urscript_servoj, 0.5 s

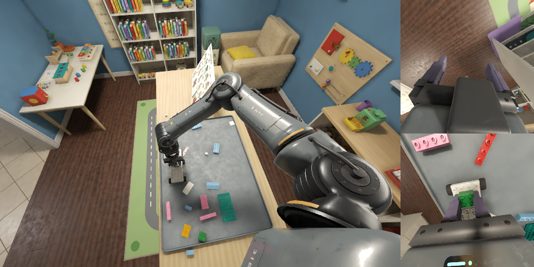R joints 82 34 -119 88 -57 -5 11, 480 -224 57, 0 0 -100, -74 -68 0, 30. L joints -12 109 -51 105 -25 5 101, 207 611 97, 0 0 -100, 0 -100 0, 94. Torso joints 562. Base. Head -55 58. Camera 200 -57 832, 31 -44 -84, -82 -58 0
servoj([1.4379, 0.5879, -2.0729, 1.5315, -0.9870, -0.0864, 0.2007]) # right
rq_move(173) # right
servoj([-0.2029, 1.9021, -0.8917, 1.8352, -0.4408, 0.0864, 1.7577]) # left
rq_move(0) # left
set_torso([0.562])
set_base([0.000, 0.000, 0.0000])
set_head([-0.9580, 1.0067])

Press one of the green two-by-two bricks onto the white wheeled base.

servoj([1.4220, 0.5794, -2.0778, 1.5182, -0.9811, -0.0891, 0.1982]) # right
rq_move(253) # right
servoj([-0.2024, 1.9056, -0.8962, 1.8366, -0.4374, 0.0878, 1.7578]) # left
set_base([0.000, 0.000, -0.0003])
